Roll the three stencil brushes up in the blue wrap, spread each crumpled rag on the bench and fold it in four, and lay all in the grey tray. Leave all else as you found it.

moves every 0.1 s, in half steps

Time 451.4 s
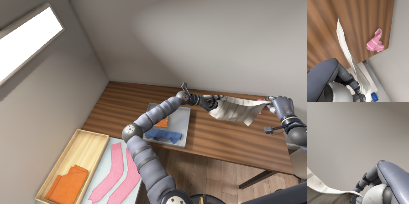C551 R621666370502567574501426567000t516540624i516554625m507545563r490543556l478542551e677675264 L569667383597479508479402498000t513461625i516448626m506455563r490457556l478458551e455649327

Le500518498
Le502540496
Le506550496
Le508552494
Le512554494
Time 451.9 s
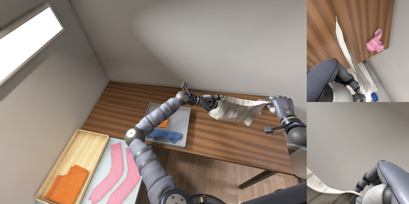C551 R621666370502567574501426567000t516540624i516554625m507545563r490543556l478542551e677675264 L569667383598479508479402498000t513461625i516448626m506455563r490457556l478458551e457659326

Le516554495
Le520558493
Le524556493
Le528558491
Le536560491
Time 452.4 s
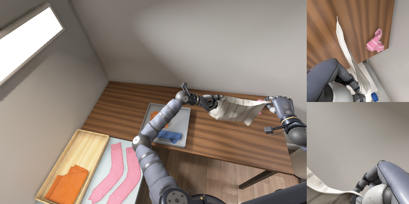C551 R621666370502567574501426567000t516540624i516554625m507545563r490543556l478542551e677675264 L569667383598479508479402498000t513461625i516448626m506455563r490457556l478458551e462674324

L502500498e540560490
L502500498500500500500e546556490
Le550554488
L500498500e556550488
Le563548486
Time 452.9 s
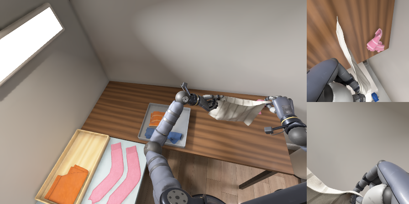C551 R621666370502567574501426567000t516540624i516554625m507545563r490543556l478542551e677675264 L569667383598479507479402498000t513461625i516448626m506455563r490457556l478458551e475688321

Le569544487
Le571538487
Le575532487
Le579526485
R502506504 L502506504
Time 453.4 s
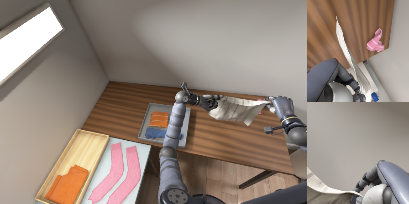C551 R621666370502567574501426567000t516540624i516554625m507545563r490543556l478542551e677675264 L569667383598479507479402498000t513461625i516448626m506455563r490457556l478458551e494698317

R504516510 L504516510500500502500
R505530516 L501526518500500506500e488494506
R505540520e494514498 L501536522500500508500e488494508
R505544516e494516496 L501544518500500508500
R506546510e492518494 L502544510500500510500
